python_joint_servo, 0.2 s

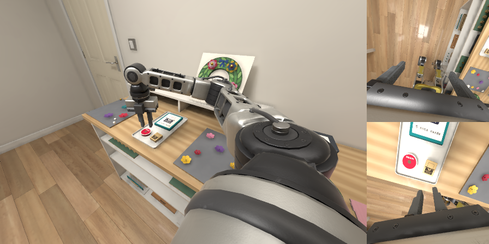R joints 77 60 -68 92 84 -102 90, 465 -348 128, 0 0 -100, -86 -50 0, 24. L joints 150 22 -120 83 -36 97 -130, 389 106 395, 0 0 -100, 0 -100 0, 110. Torso joints 376. Base. Head -56 35. Camera 89 -73 446, 46 -68 -57, -83 -56 0
right.servo_j([1.350, 1.054, -1.181, 1.611, 1.466, -1.773, 1.569])
right.gripper.move(0.024)
left.servo_j([2.624, 0.379, -2.086, 1.457, -0.635, 1.698, -2.266])
left.gripper.move(0.110)
torso.move(0.376)
base.move(0.000, 0.000, 0.000)
head.move(-0.977, 0.612)

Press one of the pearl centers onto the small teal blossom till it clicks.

right.servo_j([1.350, 1.054, -1.180, 1.613, 1.466, -1.773, 1.569])
base.move(0.063, 0.000, -0.001)
head.move(-0.976, 0.612)
